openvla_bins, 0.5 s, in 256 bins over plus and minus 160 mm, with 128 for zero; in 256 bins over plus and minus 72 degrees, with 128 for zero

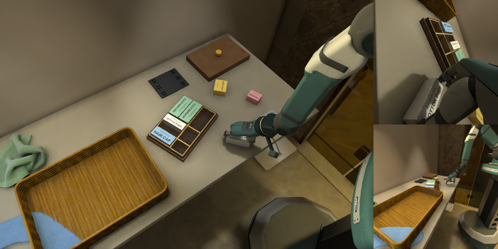R 193 49 985, 7 32 95, -96 -24 15, 58, tips 14 -4 125, 15 96 125, 6 43 68. Base. Camera 1704, 0 -55 -84

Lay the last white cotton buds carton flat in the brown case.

128 127 129 98 138 179 116 129 127 128 128 128 128 128 129 127 128 128 128
